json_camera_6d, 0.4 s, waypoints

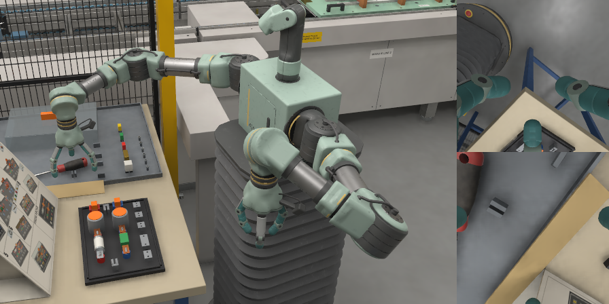R -510 41 1859, -2 83 56, 31 54 -78, 127, tips 0 -72 147, 62 36 147, -62 36 147. L 73 186 1288, -2 83 56, -7 55 -83, 47, tips 0 32 146, 27 -16 146, -27 -16 147. Base. Camera 2027, 3 -83 -56
{"right": {"position": [-0.510, 0.041, 1.859], "rotation": [0.949, -0.155, 0.273, 0.313, 0.535, -0.785], "gripper": 0.127, "thumb": [0.000, -0.072, 0.147], "index": [0.062, 0.036, 0.147], "middle": [-0.062, 0.036, 0.147]}, "left": {"position": [0.073, 0.186, 1.288], "rotation": [0.997, 0.062, -0.048, -0.075, 0.554, -0.829], "gripper": 0.047, "thumb": [0.000, 0.032, 0.146], "index": [0.027, -0.016, 0.146], "middle": [-0.027, -0.016, 0.147]}, "base": [0.000, 0.000, 0.000]}

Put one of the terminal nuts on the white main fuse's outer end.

{"right": {"position": [-0.431, 0.029, 1.892], "rotation": [0.787, -0.324, 0.525, 0.616, 0.452, -0.645], "gripper": 0.099, "thumb": [0.000, -0.062, 0.147], "index": [0.046, 0.027, 0.147], "middle": [-0.046, 0.027, 0.146]}, "left": {"position": [0.073, 0.186, 1.289], "rotation": [0.996, 0.068, -0.055, -0.084, 0.553, -0.829], "gripper": 0.047, "thumb": [0.000, 0.032, 0.147], "index": [0.028, -0.016, 0.147], "middle": [-0.027, -0.016, 0.147]}, "base": [0.000, 0.000, 0.000]}
